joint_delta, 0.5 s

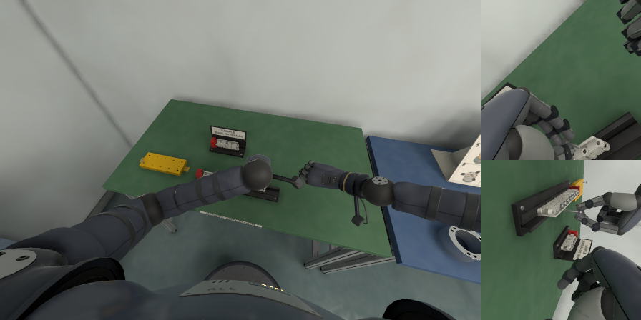R joints 77 69 -116 118 -17 -7 24, 494 -201 111, 76 6 -64, -7 100 0, 25, tips 15 19 124, 15 74 125, 7 44 74, -10 40 66, -22 39 59. L joints 35 12 -64 113 3 -99 58, 453 -24 107, 3 5 -100, -99 12 -3, 0, tips 15 -38 124, 24 -54 126, 6 -51 125, -10 -42 59, -22 -41 54. Torso joints 769. Base. Head 7 54. Camera 123 8 651, 59 7 -81, 12 -99 0

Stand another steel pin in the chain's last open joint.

Rt500500500i500501500m500500499r500500499l500500500 L486508492495487519506500t500494498i499504499m500502499r500501501l500500500 B500500500
